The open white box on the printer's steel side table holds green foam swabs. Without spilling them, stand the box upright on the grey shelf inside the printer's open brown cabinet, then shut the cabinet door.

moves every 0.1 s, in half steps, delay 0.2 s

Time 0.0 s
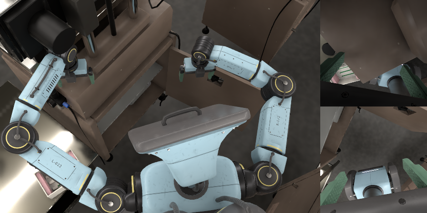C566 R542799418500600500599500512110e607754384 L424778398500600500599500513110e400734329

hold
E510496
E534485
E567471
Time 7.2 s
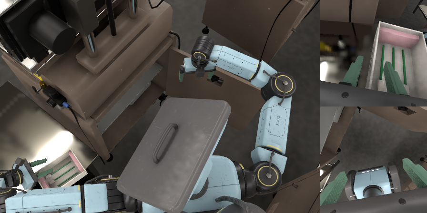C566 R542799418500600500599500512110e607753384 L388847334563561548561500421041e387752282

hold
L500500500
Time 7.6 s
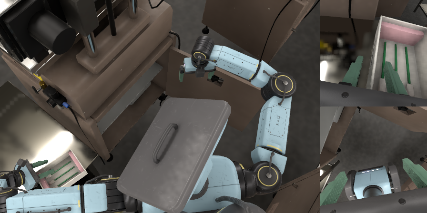C566 R542799418500600500599500512110e607753384 L388849334563561548561500421041e387754282

L500500500500500500497
L500500500500500500497
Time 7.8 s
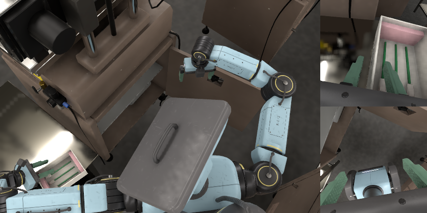C566 R542799418500600500599500512110e607753384 L388849334563561548561500421038e387754282

L500500500500500500497
L500500500500500500497
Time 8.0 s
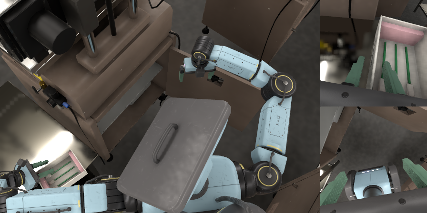C566 R542799418500600500599500512110e607753384 L388849334563561548561500421035e387754282

L500500500500500500497
L500500500500500500497
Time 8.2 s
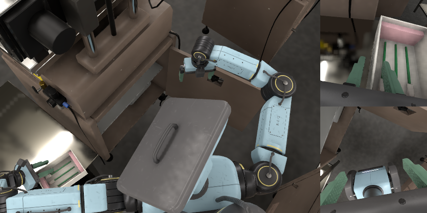C566 R542799418500600500599500512110e607753384 L388849334563561548561500421032e387754282

L500500500500500500497
L500500500500500500497
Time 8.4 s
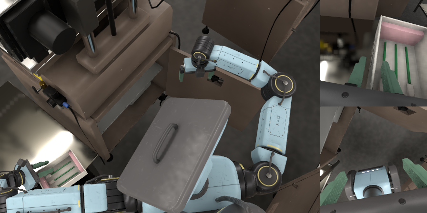C566 R542799418500600500599500512110e607753384 L388849334563561548561500421029e387754282

L500500500500500500497
L500500500500500500497
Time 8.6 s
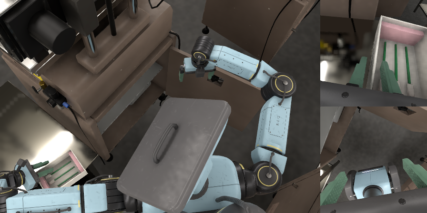C566 R542799418500600500599500512110e607753384 L388849334563561548561500421026e387754282

L500500500500500500497
L500500500500500500497
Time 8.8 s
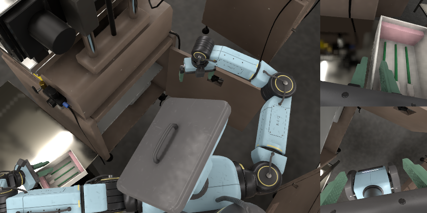C566 R542799418500600500599500512110e607753384 L388849334563561548561500421023e387754282

L500500500500500500497
L500500500500500500497
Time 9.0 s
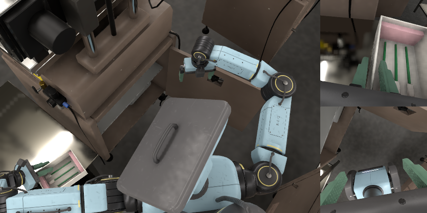C566 R542799418500600500599500512110e607753384 L388849334563561548561500421020e387754282

L500500500500500500497
L500500500500500500497
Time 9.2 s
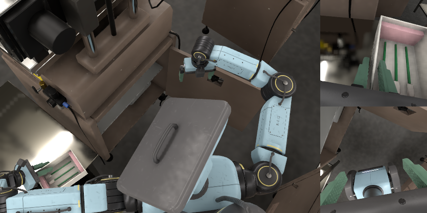C566 R542799418500600500599500512110e607753384 L388849334563561548561500421017e387754282

L500500500500500500497
L500500500500500500497
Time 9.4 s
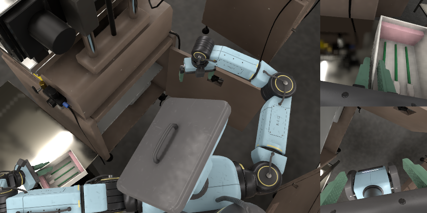C566 R542799418500600500599500512110e607753384 L388849334563561548561500421014e387754282

L500500500500500500497
hold
